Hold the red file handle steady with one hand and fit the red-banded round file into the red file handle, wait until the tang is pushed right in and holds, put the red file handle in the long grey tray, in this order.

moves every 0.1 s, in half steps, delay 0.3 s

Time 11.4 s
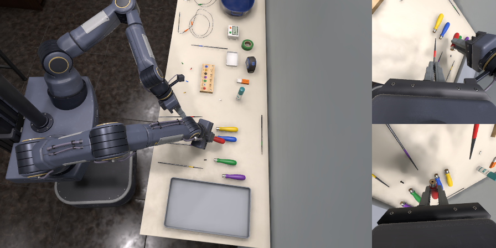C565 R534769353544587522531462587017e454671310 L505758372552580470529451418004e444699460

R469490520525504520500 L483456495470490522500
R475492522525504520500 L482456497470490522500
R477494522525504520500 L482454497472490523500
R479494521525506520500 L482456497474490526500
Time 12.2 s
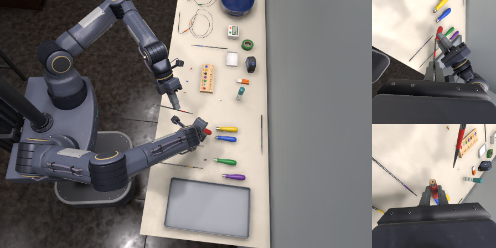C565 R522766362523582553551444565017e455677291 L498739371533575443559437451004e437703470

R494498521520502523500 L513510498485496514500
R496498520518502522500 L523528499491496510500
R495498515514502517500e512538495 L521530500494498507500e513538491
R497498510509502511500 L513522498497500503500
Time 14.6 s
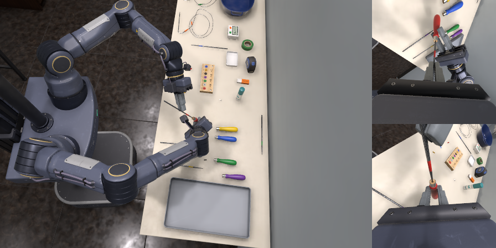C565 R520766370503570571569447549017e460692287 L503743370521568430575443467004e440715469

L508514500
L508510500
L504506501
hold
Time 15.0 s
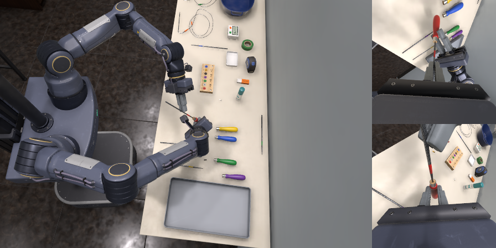C565 R521766370504570571569447549016e460692287 L505744371521568430575443467004e440716469

hold
L499502502
L496498501502498501526
hold
hold
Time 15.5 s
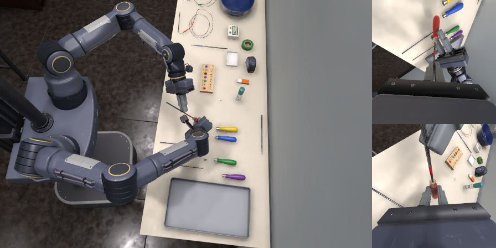C565 R521766370504570571569447549016e460692287 L505745370521568430575443467004e440717469

L500500500
L498498499
hold
L498496501
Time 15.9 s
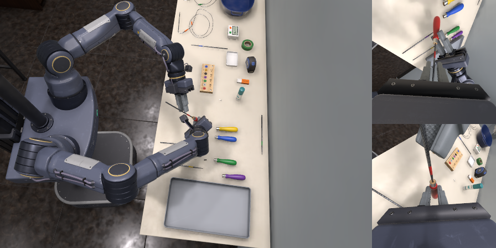C565 R520765371503570572569447549016e460692287 L505745371521569430575443467023e440716469

R501502498 L498492508498500499500
R501504498500502500500 L495484517498500501494
L488470528494500505500
R494496498499498502500 L482452532489502509486
R484488497498494508500 L475440528483502514500
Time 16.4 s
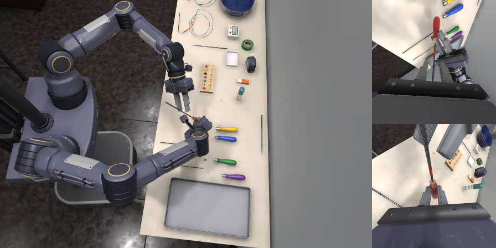C565 R520765371503570572569447549016e460692287 L505744371521568430575443467030e440716469

R474480496497490516500 L473436519480502517490e489508509
R462472495496484522500 L470436510479504521500e496514505
R454472495496480528500 L470438502477504522492
R445478494495478530500 L470440495476506524500
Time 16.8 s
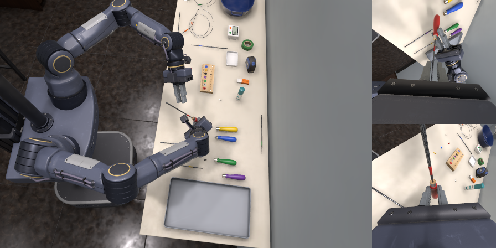C565 R519765370500570571570449550016e460692287 L502735377517564425579446471016e436715473

R440488492493478529500 L469446491476506524500
R435498493493478529500 L470450483476506524500
R431508492493478531500 L471454479477506527500
R432520490493480529500 L471460472480508525500
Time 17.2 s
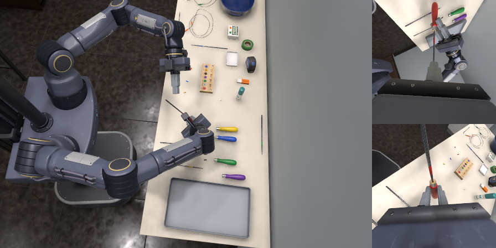C565 R510760369478570568570463561016e460691290 L496722379505553415586455477000e435718474

R436526491494480525500 L470464466480510525500
R448532493496484522500 L472470460478510525500
R464536495495488515500 L473474457480510525500
R480536496497494510500 L473478450482510526500e527542464
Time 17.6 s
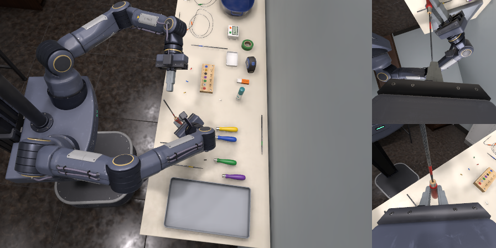C565 R497762368453566559566482573016e462693294 L490713374492538408592468479000e437720472

R492532498499496504500 L474484448482510526500e527558458
R499520498 L478498454484508520500e522556461
R498508499 L485510466487508515500e512556466
R496504499500500500500 L491524481490506512500e507558469
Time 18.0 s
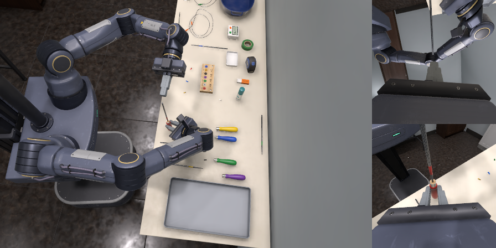C565 R489769367440561552561492579016e464699297 L485707365480522404595483476000e441726467

R498500499 L497530495495504509500e499546481
L498528499
L498520499499500502500
L498510499
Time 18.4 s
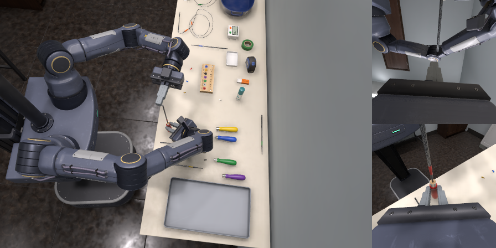C565 R489772367440561551560492580016e465702298 L482709358472509404596492471000e444738460

hold
hold
hold
R498500499 L501502498
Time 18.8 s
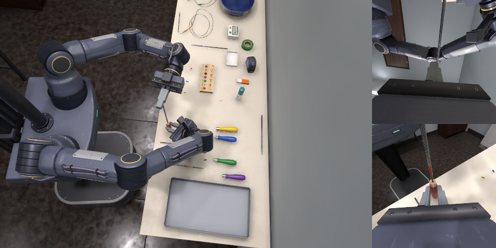C565 R489772367440561551560492580016e465702298 L482714358471507404596495471000e443743459

R498502499 L502506499
R498502499 L505508497
L505508497
L502508499
L500510500
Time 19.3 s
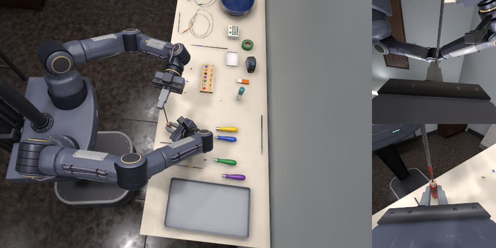C565 R489773367440561551560492580016e465702298 L483715358471507404596495471000e444743459

L498510499
L498510499
L498512499
L500518500
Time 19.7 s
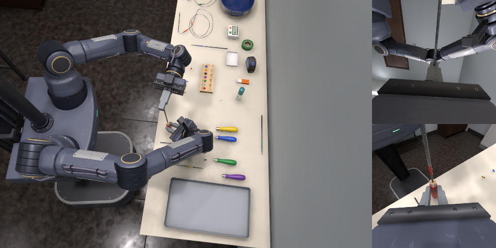C565 R489773367440561551560492580016e465702298 L483717358471507404596494471000e444744458

L502520501
L502524501
L502528501
L502530501
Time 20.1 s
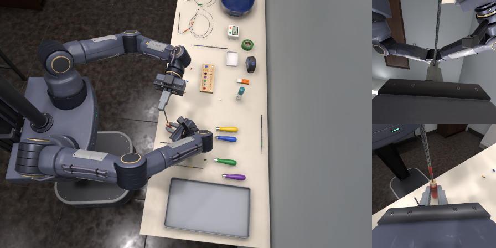C565 R489773367440561551560492580016e465702298 L483717358471506404595494471000e443745458

L502526501
L502526501
L502528501
L500530500
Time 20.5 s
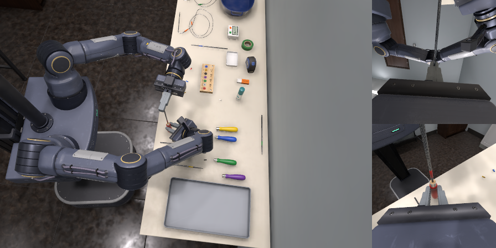C565 R489773367440561551560492580016e465703298 L484719358471506404595494471000e443746458

L502534501
R500500500 L500500500500500500500
L501500498504500501500
hold
